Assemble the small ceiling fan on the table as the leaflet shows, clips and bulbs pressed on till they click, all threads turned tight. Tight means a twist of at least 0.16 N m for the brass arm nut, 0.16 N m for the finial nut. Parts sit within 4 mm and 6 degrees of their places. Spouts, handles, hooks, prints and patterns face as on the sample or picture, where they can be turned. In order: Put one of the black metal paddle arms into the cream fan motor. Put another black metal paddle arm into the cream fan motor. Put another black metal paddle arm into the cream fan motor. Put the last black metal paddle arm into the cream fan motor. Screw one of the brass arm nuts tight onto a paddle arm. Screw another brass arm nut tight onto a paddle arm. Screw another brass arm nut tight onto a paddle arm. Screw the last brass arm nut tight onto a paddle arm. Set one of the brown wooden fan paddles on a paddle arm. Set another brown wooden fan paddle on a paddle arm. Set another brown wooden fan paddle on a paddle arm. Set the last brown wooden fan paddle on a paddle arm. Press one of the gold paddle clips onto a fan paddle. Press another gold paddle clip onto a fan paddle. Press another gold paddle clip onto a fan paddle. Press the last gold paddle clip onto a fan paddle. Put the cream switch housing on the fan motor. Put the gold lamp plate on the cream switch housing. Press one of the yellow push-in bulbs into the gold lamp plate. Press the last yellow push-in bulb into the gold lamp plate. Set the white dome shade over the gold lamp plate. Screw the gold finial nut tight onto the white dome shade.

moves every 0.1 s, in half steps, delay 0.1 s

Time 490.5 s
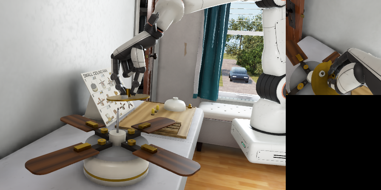C513 R487540454505600492404507528009t521551676i533582678m509580677r485561579l469559572e611454494

R484508453505466513500
R490510474501482508500
R495506493498492505500
R499500503t502510498i499493498m500495499
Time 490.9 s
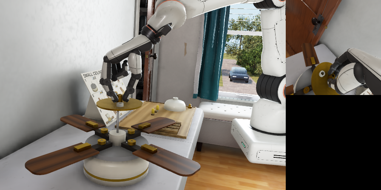C513 R483542443498600500400498500009t521551676i533582678m509580677r485561579l469559572e608455491

hold
hold
hold
Rt503508497i499495498m499497498
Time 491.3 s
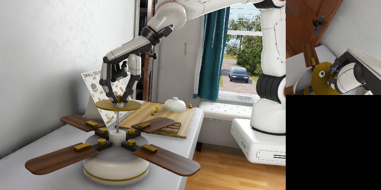C513 R482542443497600499400497499008t521551677i534581678m509580678r485561579l469559572e609455492

R501498504t502507498i499496498m499498499
R502498506t502505499i499497499
R502498506t502507498i499495498m500497499
Rt502510497i498494498m500496498
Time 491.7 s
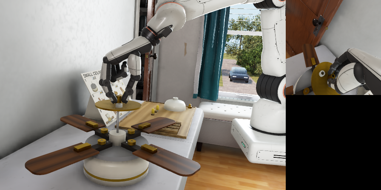C513 R482542443497600499400497499009t521551676i534582678m508580678r485561579l469559572e609455492

hold
Rt502511497i498492498m500495499
R503500503500502500500m500496499
R501506502502504499500
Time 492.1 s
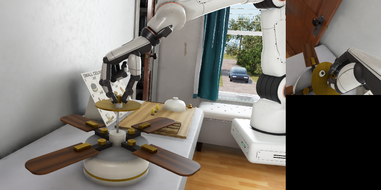C513 R482543443497600499400497499008t522551676i533582678m508579678r485561579l469559572e609455492

R500512500502506499500t502509497i499493497
R501516502t502507498i499495498m500498499
R503512503t501506498
R503504503
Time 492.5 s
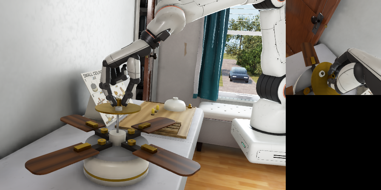C513 R482545443497600500400497502008t522551676i534581678m509579678r485561579l469559572e607455491

R501498502t502508498
Rt502509497i499494498m500497498
Rt502510497
R503502503
